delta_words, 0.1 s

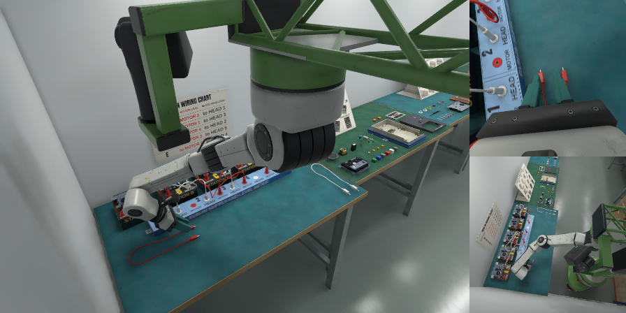R -227 766 742, 57 77 28, 44 0 -90, 26. Base. Camera 812, -3 53 85, 100 5 0

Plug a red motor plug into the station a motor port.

R right 2 down 13 away 19 ccw 1 B500500500
